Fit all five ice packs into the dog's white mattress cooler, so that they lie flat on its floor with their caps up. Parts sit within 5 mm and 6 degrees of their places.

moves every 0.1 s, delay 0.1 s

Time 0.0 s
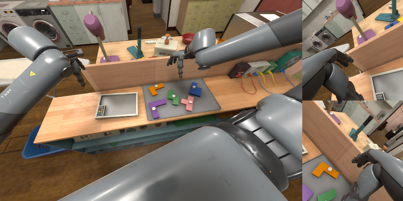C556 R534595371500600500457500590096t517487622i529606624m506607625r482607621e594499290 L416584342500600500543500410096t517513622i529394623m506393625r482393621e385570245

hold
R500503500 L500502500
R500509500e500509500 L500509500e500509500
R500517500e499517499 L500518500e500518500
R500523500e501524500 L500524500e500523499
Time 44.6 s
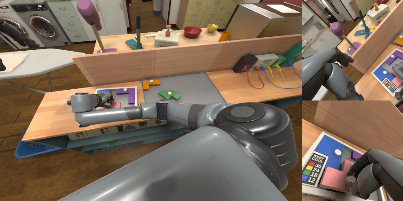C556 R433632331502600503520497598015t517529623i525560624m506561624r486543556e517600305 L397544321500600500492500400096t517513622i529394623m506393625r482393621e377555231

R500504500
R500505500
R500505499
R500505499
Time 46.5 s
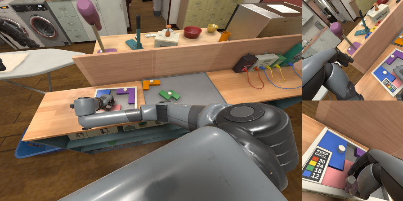C556 R432638331502600503520497598020t517526623i525562625m506564625r486543556e517601303 L397544321500600500492500400096t517513622i529394623m506393625r482393621e377555231

R502479502t500494500i501509500m500507500r500499505
R512476511t500497500i501507500m500505500r500499505
R523477521500501500500i500503500r500499505e518497515
R532486529500503501500t500501500r500499505e527499516
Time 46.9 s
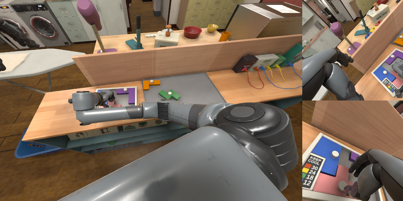C556 R436629335501600503521497598033t517522623i526571625m506570625r487542561e518600305 L397544321500600500492500400096t517513622i529394623m506393625r482393621e377555232

R537496532501504501500r500499504
R540501532501506500500r500499503
R540500531501507501500
R541499529501509501500
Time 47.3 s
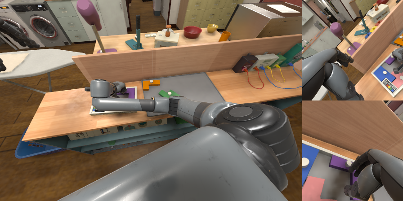C556 R452627348500600504528497596032t517523623i526571625m506571625r487540566e531601311 L397544321500600500492500400096t517513622i529394623m506393625r482393621e377555231

R542500529501511501500e528501505
R541500529501513501500e526500504
R541500530501514502500e522500502
R540500530501515502500e520500500
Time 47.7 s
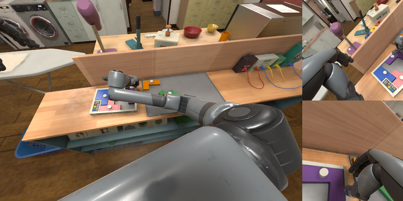C556 R470627362498600505544496590032t517523623i526571625m506571625r487540566e543602313 L397544321500600500492500400096t517513622i529394623m506393625r482393621e377555231

R540500530501516502500e517499500
R539500531501517502500e513498501
R537500533502517503500e510497503
R534503534501517503500e507496504
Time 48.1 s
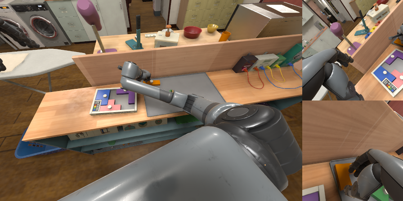C556 R487627376496600507565497576032t517523623i526571625m506571625r487540566e551602313 L397544321500600500492500400096t517513622i529394623m506393625r482393621e377555232

R532506532501516503500
R523510525501512502500
R514514515501508501500
R506509507
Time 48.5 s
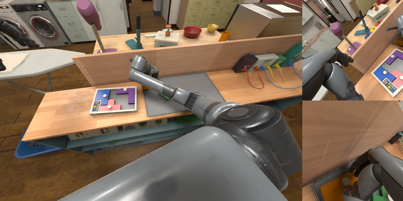C556 R499631389493599509580500560032t517523623i526571625m506571625r487540566e553600314 L397544321500600500492500400096t517513622i529394623m506393625r482393621e377555231

hold
hold
hold
R500507500
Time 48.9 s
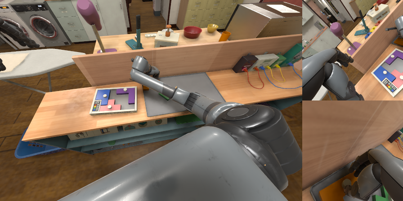C556 R500632390493599510581500559032t517523623i526571625m506571625r487540566e553600314 L397544321500600500492500400096t517513622i529394623m506393625r482393621e377555232

R500513500t500502500i500497500m500497500
R499515500t500504500i500495500m500495500
R499514500t500504500i500495500m500495500
R500509500t500504500i500495500m500495500
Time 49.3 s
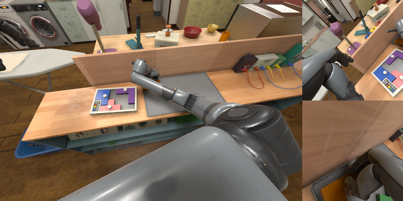C556 R500638390493599510581499559026t517525623i525567625m506567625r487540566e553601313 L397544321500600500492500400096t517513622i529394623m506393625r482393621e377555231

Rt500503500i500495500m500495500
Rt500503500i500495500m500495500
Rt500499500i499495500m500500499
Rt501500500i500498500m500498499
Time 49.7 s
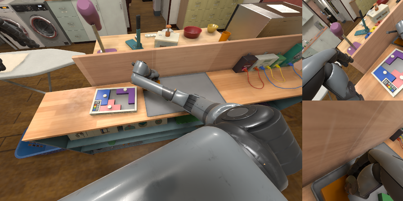C556 R500639390493599510581499559019t517527624i525562625m506563625r487540566e552602313 L397544321500600500492500400096t517513622i529394623m506393625r482393621e377555232

Rt501514497i500494498m500492497r500500499
Rt503528490i499488495m500486494r500500497
R500499499
R500495499t503527490i499488495m500487494r500500497
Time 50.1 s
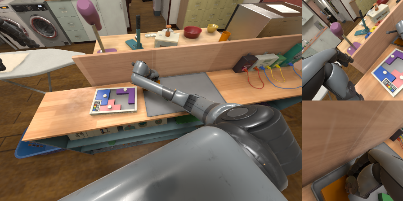C556 R500639390493599510581500559016t517529623i525560624m506562624r487540564e552602313 L397544321500600500492500400096t517513622i529394623m506393625r482393621e377555231

R500489500i499487495m500486494r500500497
R500483501t503527490r500500497
R500479500i499486495m500485494r500500497
R500482500t504531487i499485494m500484492r500500497
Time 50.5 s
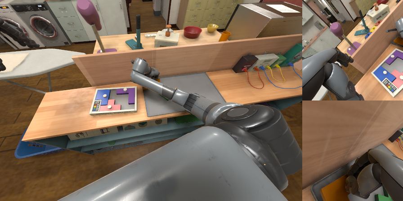C556 R500634390493599510581499559016t517529623i525560624m506562624r487540561e552601313 L397544321500600500492500400096t517513622i529394623m506393625r482393621e377555231

R500487500t504534485i499483493m500482491e501495505
R501493500t504535484i499482493r500501498
Rm500481491
Rr500501499
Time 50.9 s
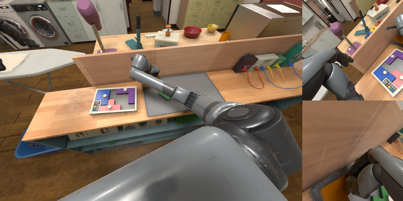C556 R500629390493599510581499559015t516530623i525560624m506562625r487541558e553599315 L397544321500600500492500400096t517513622i529394623m506393625r482393621e377555231

hold
R499498499r500501499
R499492498500498500500
R498487496500494500500
R497486493499489499500
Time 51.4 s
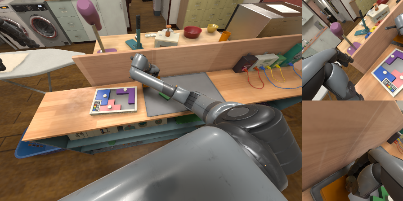C556 R499628389493599510580499560015t516530623i525560624m506562625r487542557e553599315 L397544321500600500492500400096t517513622i529394623m506393625r482393621e377555231

R495488490499486499500
R494492488499484499500
R493495487499482499500
R492497488499482499500
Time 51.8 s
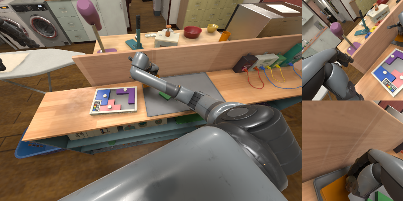C556 R497623385493599507566499575015t516530623i525560624m506562625r487542557e558599315 L397544321500600500492500400096t517513622i529394623m506393625r482393621e377555231

R492498487499482499500e515498498
R491498487500482499500e516497498
R491499487500483500500
R490500486499483500500
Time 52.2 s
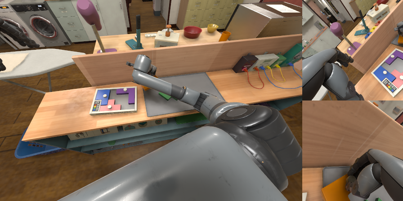C556 R494622380493600505543499590015t516530623i525560624m506562625r487542557e564599313 L397544321500600500492500400096t517513622i529394623m506393625r482393621e377555231

R489499485499482500500
R488499484499482500500
R486499484499482500500
R484500482499482500500
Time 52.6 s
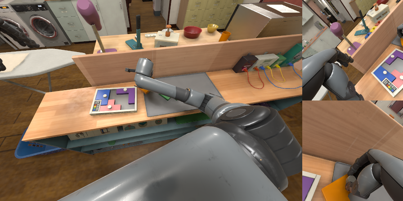C556 R489622373493600502517500599015t516530623i525560624m506562625r487542557e569598312 L397544321500600500492500400096t517513622i529394623m506393625r482393621e377555231

R482500481499483501500
R478499479499483501500e502498501
R473499477500482501500e497498504
R467499474500482501500e490500504
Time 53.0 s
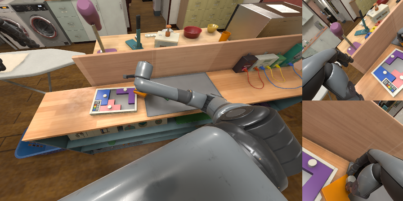C556 R481623364492600498490501599015t516530623i525560624m506562625r487542557e571598312 L397544321500600500492500400096t517513622i529394623m506393625r482393621e377555231

R462500472499483501500e484502505
R461500473499483501500
R464503476499482501500
R470508481499483502500
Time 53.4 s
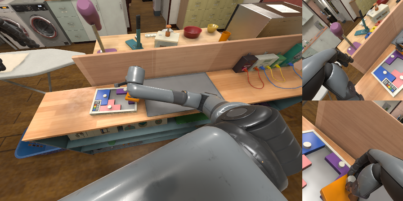C556 R465623352492600496463501593015t516530623i525560624m506562625r487542557e564598314 L397544321500600500492500400096t517513622i529394623m506393625r482393621e377555231

R477514485500484502500
R486518490500489501500t505534485m500480490r500501500
R494518495500494501500
R498511498
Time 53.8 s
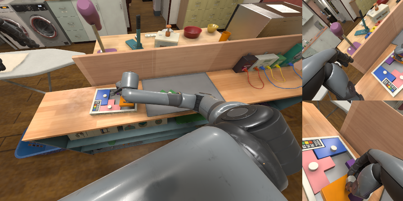C556 R454628345492599494443501582015t516530623i525560624m506562625r486542556e561599314 L397544321500600500492500400096t517513622i529394623m506393625r482393621e377555231

hold
R501500500
hold
R500499500
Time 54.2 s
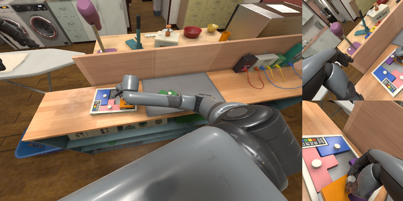C556 R454632345492599493441500581015t517530623i525560624m506562625r486543556e561600313 L397544321500600500492500400096t517513622i529394623m506393625r482393621e377555231

hold
hold
R500498500
hold
hold
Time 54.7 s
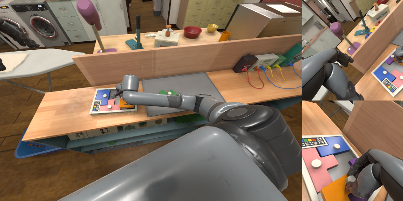C556 R454631345491599493441500581015t517530623i525560624m506562625r486543556e561600313 L397544321500600500492500400096t517513622i529394623m506393625r482393621e377555231

hold
R500501499
R501503498
R502504498
R501504499
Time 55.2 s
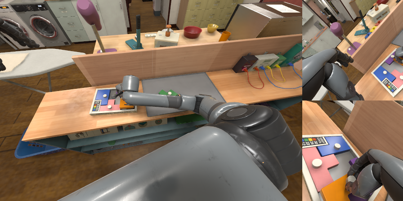C556 R454632344491599493441500581015t517530623i525560624m506562625r486543556e561600313 L397544321500600500492500400096t517513622i529394623m506393625r482393621e377555231

R500505500
R500505500
R501505500
R501505499
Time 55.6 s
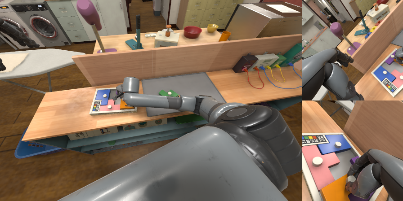C556 R454635344491599493441500581015t517530623i525560624m506562625r486543556e562601312 L397544321500600500492500400096t517513622i529394623m506393625r482393621e377555231

R501505499
R501504499
R501504500
R501505500
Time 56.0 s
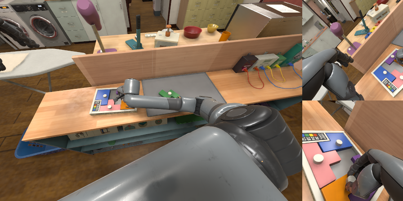C556 R454637344491599493441500581015t517530623i525560624m506562625r486543556e562602311 L397544321500600500492500400096t517513622i529394623m506393625r482393621e377555231

R501504500
Ri499483493m500480489
hold
hold
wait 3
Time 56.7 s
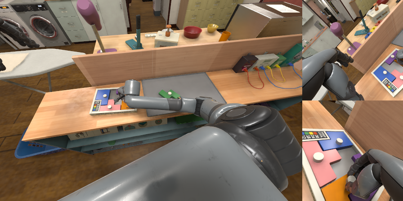C556 R455638344491599494441500581015t517530623i525560624m506562625r486543556e562602310 L397544321500600500492500400096t517513622i529394623m506393625r482393621e377555232

hold
Rt502518494i499491497m500489495
Rt501500500i500499500m500499500
Rt500499500i500501500m500501500
Rt500499500i500502500m500502500
Rt500499500i500502500m500502500
R500498500t500499500i500503500m500503500e502497502
R500489500t500494500i501509500m500508500r500499504e501495505
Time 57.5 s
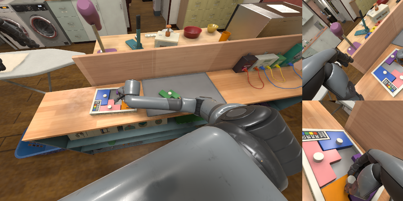C556 R455638344491599493441500581021t517526623i525563625m506564625r486543556e562602311 L397544321500600500492500400096t517513622i529394623m506393625r482393621e377555232

R503479501501500500500t500495500i501507500m500507500r500499505e503494506
R516475507501499500500t500497500m500504500r500499505
R529477514501497500500r500499505
R540487519501495499500t500501500r500499505
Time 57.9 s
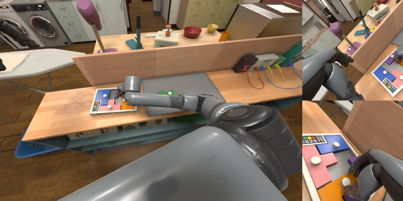C556 R458631346491599495441499581033t517522623i526570625m506571625r487542561e565599313 L397544321500600500492500400096t517513622i529394623m506393625r482393621e377555232

R546495522501493498500r500499504
R548499521501492498500
R547500519502491498500
R548500517502491498500
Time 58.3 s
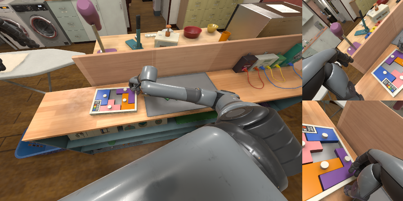C556 R477627355494600496433499574032t517523623i526570625m506571625r487540566e582591311 L397544321500600500492500400096t517513622i529394623m506393625r482393621e377555231

R549500515502490498500e538466489
R550500512502490498500e536462488
R551500509502491498500
R551500505501492498500
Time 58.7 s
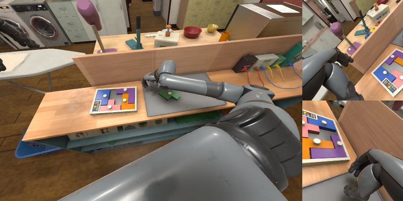C556 R498627362497600498423499563032t517523623i526570625m506571625r487540566e599577306 L397544321500600500492500400096t517513622i529394623m506393625r482393621e377555231

R551500501501493498500
R551503496501495498500
R548506492500496498500
R535511492
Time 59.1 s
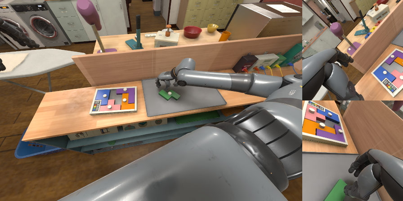C556 R521628363499600500416499555032t517523623i526570625m506571625r487540566e612556298 L397544321500600500492500400096t517513622i529394623m506393625r482393621e377555231

R521515494
R510511497
hold
R500500500500500500500
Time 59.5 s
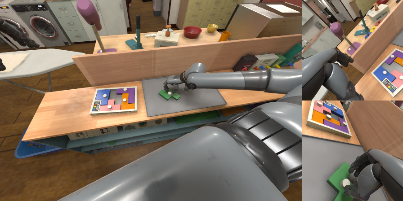C556 R532632361500600500415500553032t517523623i526570625m506571625r487540566e614546295 L397544321500600500492500400096t517513622i529394623m506393625r482393621e377555232

hold
hold
R500506500
R500513501t500502500i500497500m500497500
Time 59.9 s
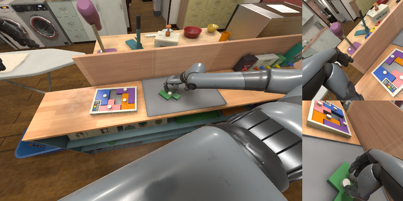C556 R532633361500600500415500553032t517523623i526570625m506571625r487540566e614546295 L397544321500600500492500400096t517513622i529394623m506393625r482393621e377555232

R500515501t500505500i500495500m500494500
R500514500i500495500
R500508500t500504500i499495500m500494500
R500503499t500499500i499495500m500494500
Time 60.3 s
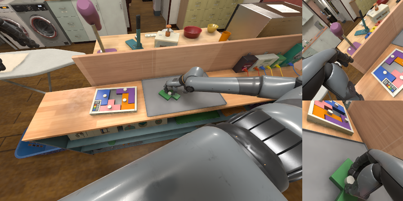C556 R532639361500600500415500553023t517527623i525566625m506566625r487540566e614553294 L397544321500600500492500400096t517513622i529394623m506393625r482393621e377555231

Rt500498500i499494500m500494500
Ri499494500m500500499
Rt500501500i500498500m500499499
Rt501516496i500494497m500493497r500500499
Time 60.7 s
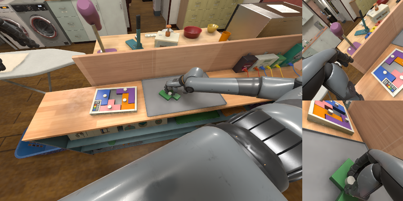C556 R532639361500600500415500553020t517524624i525560625m506562625r487540566e614554294 L397544321500600500492500400096t517513622i529394623m506393625r482393621e377555232

Rt503527492i499489495m500487495r500500497
R500499500t503524493i499490496m500489496
R500492500t503526492i499488496m500488495r500500497
R499484500t503525491r500500497
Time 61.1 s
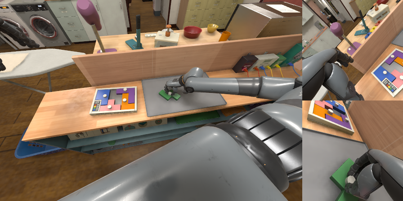C556 R532639361500600500415500553016t517528623i525560624m506560624r487540564e614554294 L397544321500600500492500400096t517513622i529394623m506393625r482393621e377555231

R499480500t503527490i499487495m500486493r500500497
R500480500t503528489i499485494m500485493r500500497
R500488499t504531487i499483493m500483492r500500497
R500496500t504534485i499482492m500482490
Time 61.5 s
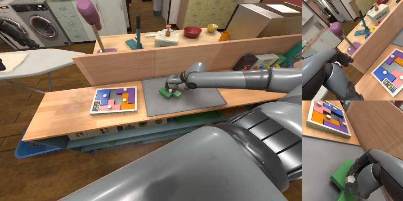C556 R532631361500600500415500553015t517529623i525560625m506561625r487541560e614545295 L397544321500600500492500400096t517513622i529394623m506393625r482393621e377555232

Rr500501498
hold
R499498500m500482491r500501499
R497489500
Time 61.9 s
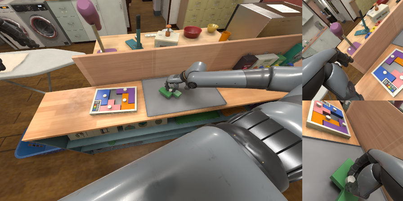C556 R532631361500600500415500553015t517529623i525560624m506560624r487541558e613544295 L397544321500600500492500400096t517513622i529394623m506393625r482393621e377555231

R493480502r500501499
R479480506
R462483510500501500500
R451490511500503500500
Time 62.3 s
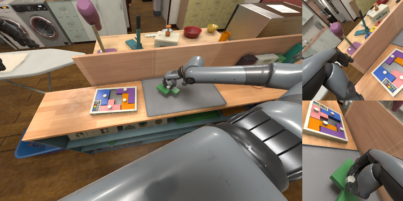C556 R526624363500600500415500553015t517529623i525560624m506560624r486542557e613544297 L397544321500600500492500400096t517513622i529394623m506393625r482393621e377555232

R446497509500505500500
R444499503500507500500
R444499499501509500500
R444499495501510500500
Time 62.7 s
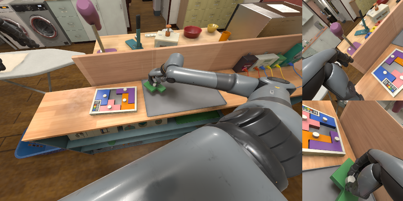C556 R502622365501600499420501560015t517529623i525560624m506560624r486543557e603569307 L397544321500600500492500400096t517513622i529394623m506393625r482393621e377555231

R445499493501511501500
R446499491501513501500
R446499490501514500500
R445499489501515500500
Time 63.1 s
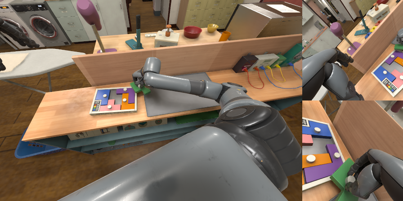C556 R477622361501600500433500574015t517529623i525560624m506560624r486543557e583585316 L397544321500600500492500400096t517513622i529394623m506393625r482393621e377555231

R446499488501516501500
R446500488501516501500e441511508
R446501489500516500500e438505506
R449507492500516500500e440503500
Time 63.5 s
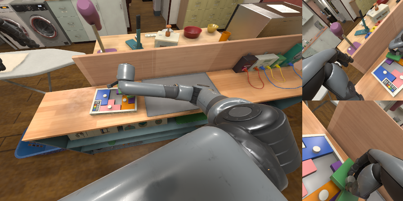C556 R453622356501600501453499588015t517529623i525560624m506560624r486543557e557593321 L397544321500600500492500400096t517513622i529394623m506393625r482393621e377555232

R455515494501515501500e447503494
R470519496501510501500e466503493
R487520498500504500500
R498513500500501500500
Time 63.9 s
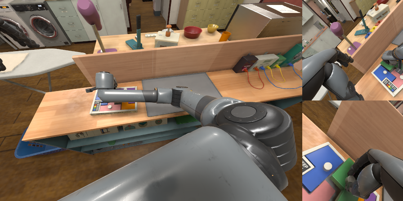C556 R437629354501600501470499595015t517529623i525560624m506560624r486543557e535594319 L397544321500600500492500400096t517513622i529394623m506393625r482393621e378555232

hold
R501500500500500501500
hold
hold
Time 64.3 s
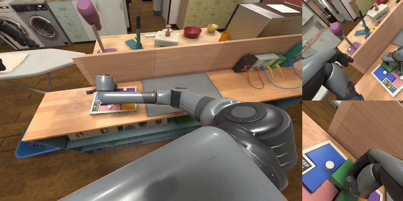C556 R436631354500600501471499596015t517529623i525560624m506560624r486543557e533595318 L397544321500600500492500400096t517513622i529394623m506393625r482393621e377555231

R501501501
R501503501
R501505500
R501505499500501500500i499483493m500481490
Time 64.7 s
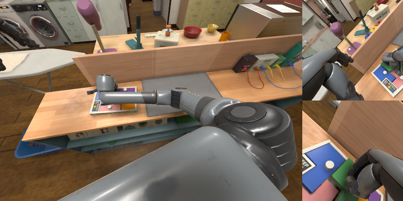C556 R436632354500600501471499596015t517529623i525560624m506560624r486543557e534595318 L397544321500600500492500400096t517513622i529394623m506393625r482393621e377555231

R500504500
R500504500
R500505500
R501505500
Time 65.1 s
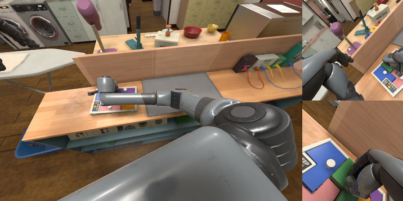C556 R436635354501600501471499596015t517529623i525560624m506560624r486543557e534596317 L397544321500600500492500400096t517513622i529394623m506393625r482393621e377555231

R501504500
R501504500
R500504500
R500504500
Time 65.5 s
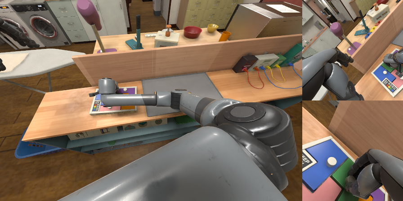C556 R437637354501600501471499596015t517529623i525560624m506560624r486543557e534596317 L397544321500600500492500400096t517513622i529394623m506393625r482393621e377555231

hold
R500500500
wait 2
Rt502518494i499491497m500490495
Rt500499500i500499500m500499500
Ri500501500m500501500
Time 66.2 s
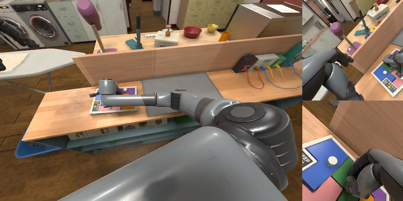C556 R436638354501600502471499596016t517528623i525560625m506561624r486543557e534597316 L397544321500600500492500400096t517513622i529394623m506393625r482393621e377555231

Rt500499500i500502500m500502500
Rt500500499i500502500m500502500
R501498500t500499500i500503500m500502500
R501491499t500494500i501509500m500509500r500499504
R500481499t500495501i501508500r500498506
